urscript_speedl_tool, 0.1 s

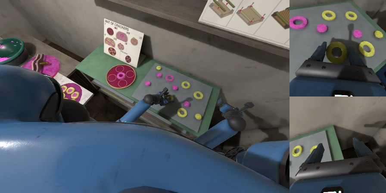R 549 612 222, 52 59 62, 77 0 -64, 94. L 194 706 316, 74 58 33, 40 0 -92, 69. Camera 772, 0 91 42, 100 0 0

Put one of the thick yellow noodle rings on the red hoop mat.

speedl(in_tool([0.000, 0.000, 0.000, 0.00, 0.00, 0.00]), a=5) # right
rq_move(0) # right
speedl(in_tool([-0.037, -0.078, -0.065, 0.21, -0.01, -0.14]), a=5) # left
rq_move(67) # left
